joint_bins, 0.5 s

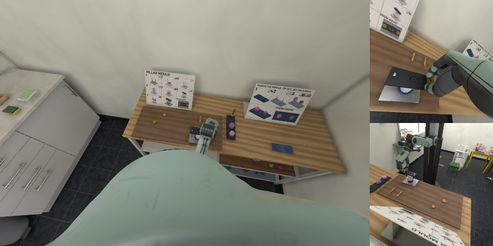R joints 31 -3 109 -4 -69 7, 498 -245 149, 1 0 -100, 79 -61 1, 18, tips 20 38 149, 31 75 150, 8 76 150, -13 52 67. Torso joints 834. Camera 98 -12 979, 51 -10 -86, -19 -98 0

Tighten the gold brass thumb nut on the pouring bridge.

104 133 123 72 106 224 8 128 128 128 128 128 128 128 128 128 128 128 128 128
